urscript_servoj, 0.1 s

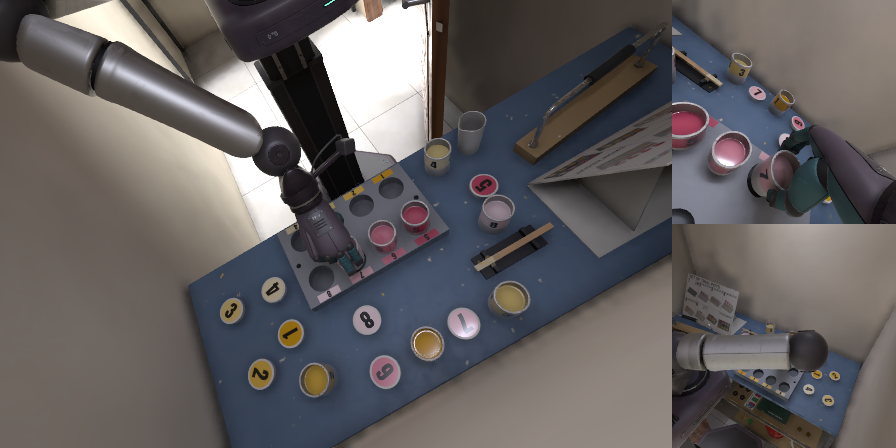R joints 66 79 46 116 23 -33 -84, 476 -109 103, 0 0 -100, 100 0 0, 47, tips 15 14 124, 24 76 125, 6 77 125, -10 43 56, -22 42 51. Torso joints 876. Base. Camera 733 -88 697, -47 -2 -88, 43 87 -25
servoj([1.1498, 1.3824, 0.7957, 2.0210, 0.3929, -0.5824, -1.4733])
rq_move(130)
set_thumb([0.015, 0.014, 0.124])
set_index([0.024, 0.076, 0.125])
set_middle([0.006, 0.077, 0.125])
set_ring([-0.010, 0.043, 0.056])
set_little([-0.022, 0.042, 0.051])
set_torso([0.876])
set_base([0.000, 0.000, 0.0000])

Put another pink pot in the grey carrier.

servoj([1.1487, 1.3816, 0.7964, 2.0218, 0.3939, -0.5847, -1.4731])
rq_move(169)
set_thumb([0.017, 0.044, 0.117])
set_index([0.022, 0.060, 0.122])
set_middle([0.006, 0.062, 0.121])
set_little([-0.021, 0.041, 0.052])
set_base([0.000, 0.000, -0.0002])
